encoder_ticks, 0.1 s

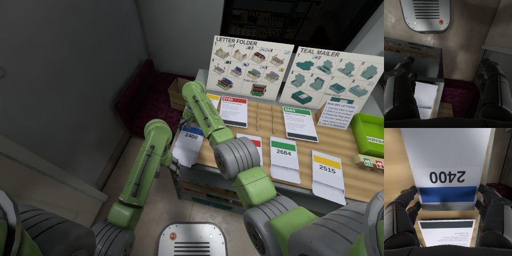R joints -21 19 58 14 36 -111 -15, 581 -9 31, 0 0 -100, 31 95 0, 115, tips 19 -66 147, 18 65 147, -18 65 147, -18 -66 147. L joints -17 -47 87 64 52 -143 -21, 363 130 41, -9 9 -99, 5 99 9, 126, tips 18 74 147, 18 -74 147, -18 -74 147, -18 74 147. Torso joints 736. Base. Head 0 55. Camera 104 1 722, 57 0 -82, 0 -100 0
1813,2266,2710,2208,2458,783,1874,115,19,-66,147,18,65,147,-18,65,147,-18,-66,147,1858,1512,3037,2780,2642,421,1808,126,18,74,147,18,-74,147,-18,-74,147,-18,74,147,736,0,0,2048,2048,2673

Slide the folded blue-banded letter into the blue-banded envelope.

1813,2268,2707,2208,2457,784,1873,100,19,-57,148,18,51,149,-18,47,149,-18,-48,150,1859,1538,3022,2765,2635,432,1798,126,18,74,146,18,-73,146,-18,-74,147,-18,73,147,736,0,0,2048,2048,2673
